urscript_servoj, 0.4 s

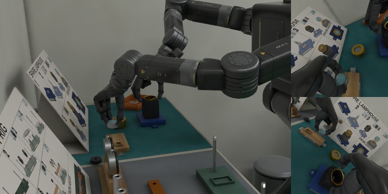R joints 107 36 -115 115 -126 66 -88, 485 -114 97, 1 0 -100, 100 0 1, 59, tips 15 9 124, 24 83 125, 7 83 125, -10 43 56, -22 42 51. L joints 77 15 -70 54 82 -59 -22, 638 30 75, 0 0 -100, -58 82 0, 31, tips 15 -23 124, 23 -68 126, 6 -70 125, -10 -43 56, -22 -42 51. Torso joints 302. Base. Camera 746 1104 471, -19 -94 -29, -98 21 -4
servoj([1.8621, 0.6232, -2.0095, 2.0102, -2.1987, 1.1573, -1.5426]) # right
rq_move(98) # right
set_thumb([0.015, 0.009, 0.124]) # right
set_index([0.024, 0.083, 0.125]) # right
set_middle([0.007, 0.083, 0.125]) # right
set_ring([-0.010, 0.043, 0.056]) # right
set_little([-0.022, 0.042, 0.051]) # right
servoj([1.3484, 0.2567, -1.2229, 0.9459, 1.4298, -1.0362, -0.3808]) # left
rq_move(173) # left
set_thumb([0.015, -0.023, 0.124]) # left
set_index([0.023, -0.068, 0.126]) # left
set_middle([0.006, -0.070, 0.125]) # left
set_ring([-0.010, -0.043, 0.056]) # left
set_little([-0.022, -0.042, 0.051]) # left
set_torso([0.302])
set_base([0.000, 0.000, 0.0000])

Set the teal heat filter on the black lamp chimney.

servoj([1.8093, 0.6634, -1.8992, 2.0069, -2.1811, 1.2150, -1.6325]) # right
rq_move(82) # right
set_thumb([0.015, 0.006, 0.124]) # right
set_index([0.024, 0.086, 0.125]) # right
set_middle([0.007, 0.087, 0.125]) # right
set_ring([-0.010, 0.042, 0.063]) # right
set_little([-0.022, 0.041, 0.057]) # right
servoj([1.3492, 0.2576, -1.2229, 0.9480, 1.4296, -1.0368, -0.3794]) # left
rq_move(212) # left
set_thumb([0.016, -0.034, 0.122]) # left
set_index([0.022, -0.061, 0.124]) # left
set_middle([0.006, -0.064, 0.123]) # left
set_little([-0.022, -0.042, 0.050]) # left
set_base([0.000, 0.000, -0.0001])
